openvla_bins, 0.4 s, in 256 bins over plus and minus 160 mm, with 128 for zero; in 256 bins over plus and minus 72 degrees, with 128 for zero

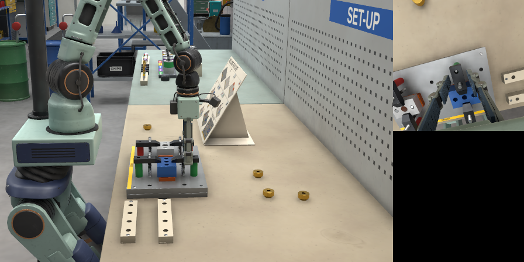R -26 70 1597, 0 96 29, 7 29 -95, 44. Base. Camera 630, 1 -96 -29

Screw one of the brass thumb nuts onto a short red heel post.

128 117 125 128 128 128 82 128 128 128
